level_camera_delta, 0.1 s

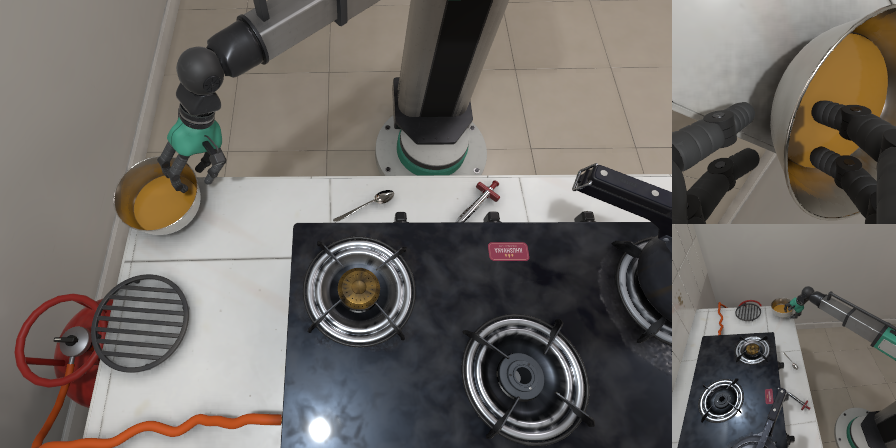R -321 736 421, -34 90 -27, -70 -44 -56, 37, tips 18 -27 147, 18 26 146, -18 26 146, -18 -26 146. Camera 785, -3 92 39, 100 4 0

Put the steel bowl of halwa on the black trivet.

R500500500500500500491t500505500i500495500m500495500r500505500
